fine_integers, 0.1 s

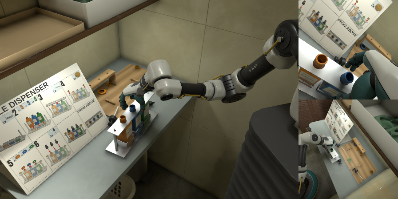R 435 -426 128, 0 1 -100, 73 -69 -1, 61, tips 15 9 124, 24 84 125, 6 85 126, -10 41 60, -22 40 55. Base. Camera 579 337 808, -21 -75 -63, -96 27 0
43486,-42560,12843,-28776,-12361,-144,6061,1470,902,12429,2359,8441,12546,584,8487,12564,-976,4092,6023,-2171,3998,5463,0,0,0

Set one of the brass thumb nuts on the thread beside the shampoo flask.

43489,-42579,12849,-28777,-12360,-144,6112,1483,851,12427,2355,8469,12546,580,8543,12567,-976,4151,6360,-2157,3877,5868,6,13,1
